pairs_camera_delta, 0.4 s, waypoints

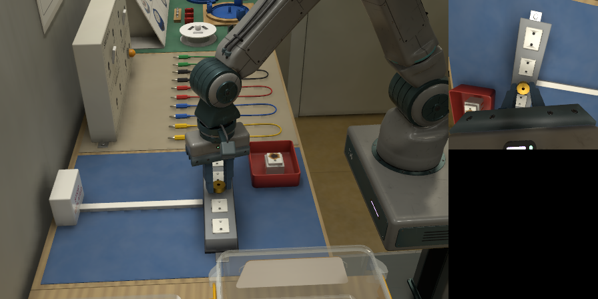R -11 66 1024, 2 80 60, -95 20 -24, 26. Base. Camera 718, -1 -80 -60

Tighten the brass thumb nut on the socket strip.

position x=+0 y=+1 z=+1 rotation rx=+1.2 ry=+39.9 rz=+29.7 grip=-26 | base forward=+0 left=+0 turn_left=-0.1
